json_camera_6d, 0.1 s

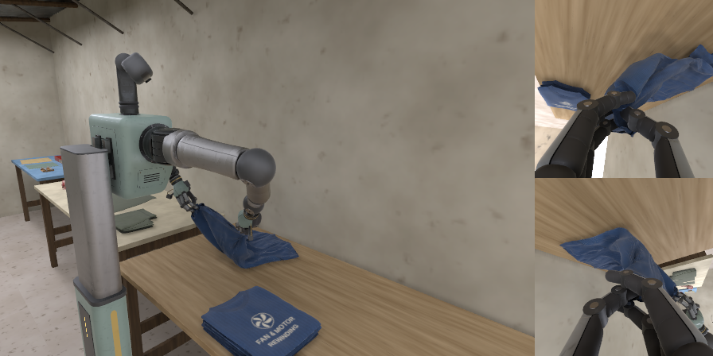R -85 208 1378, -16 50 85, -98 3 -20, 0, tips 0 12 137, 23 -14 138, 0 21 152, -23 -14 139. L -360 147 1628, 54 84 0, 34 -22 91, 2, tips 0 3 140, 23 6 140, 0 -17 148, -23 -7 146. Base. Camera 804, 1 -97 -24
{"right": {"position": [-0.085, 0.208, 1.378], "rotation": [0.130, 0.863, -0.489, -0.979, 0.035, -0.200], "gripper": 0.000, "thumb": [0.000, 0.012, 0.137], "index": [0.023, -0.014, 0.138], "middle": [0.000, 0.021, 0.152], "ring": [-0.023, -0.014, 0.139]}, "left": {"position": [-0.360, 0.147, 1.628], "rotation": [-0.769, 0.494, 0.407, 0.342, -0.220, 0.913], "gripper": 0.002, "thumb": [0.000, 0.003, 0.140], "index": [0.023, 0.006, 0.140], "middle": [0.000, -0.017, 0.148], "ring": [-0.023, -0.007, 0.146]}, "base": [0.000, 0.000, 0.000]}

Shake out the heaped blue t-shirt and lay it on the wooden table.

{"right": {"position": [-0.084, 0.208, 1.378], "rotation": [0.132, 0.862, -0.490, -0.979, 0.036, -0.200], "gripper": 0.000, "thumb": [0.000, 0.026, 0.127], "index": [0.023, -0.014, 0.139], "middle": [0.000, -0.017, 0.136], "ring": [-0.023, -0.014, 0.139]}, "left": {"position": [-0.361, 0.142, 1.628], "rotation": [-0.766, 0.506, 0.397, 0.333, -0.217, 0.918], "gripper": 0.000, "thumb": [0.000, -0.017, 0.127], "index": [0.023, 0.006, 0.140], "middle": [0.000, 0.008, 0.138], "ring": [-0.023, 0.007, 0.138]}, "base": [0.000, 0.000, 0.000]}
